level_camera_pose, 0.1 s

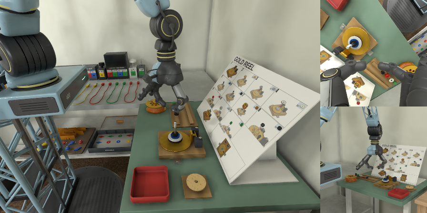R 16 302 551, 0 100 0, -70 0 72, 28, tips 0 -30 157, 30 124 157, 0 21 160, -30 124 157. Camera 420, -2 47 88, 100 4 0
R504575388500600500430500572028t500500500i500500500m500500500r500500500

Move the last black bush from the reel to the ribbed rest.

R506574381501600500436501577022t500506501r500501500
